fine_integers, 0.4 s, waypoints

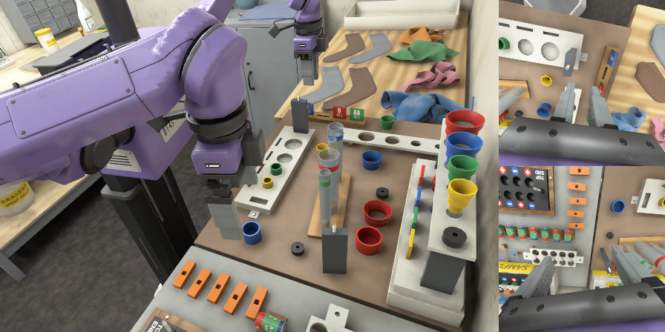R 411 -315 258, 0 0 -100, -13 99 0, 94. L 406 229 180, 0 0 -100, 14 99 0, 25. Base. Camera 579 -599 583, -35 70 -63, 93 32 -16
41133,-31454,25760,-1997,31350,-40,9400,40570,22929,18012,2262,31324,-11,2528,0,0,0

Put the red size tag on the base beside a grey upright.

41202,-31432,25731,-1999,31360,-48,9400,47583,29328,8413,2630,31280,86,2528,6,0,-1
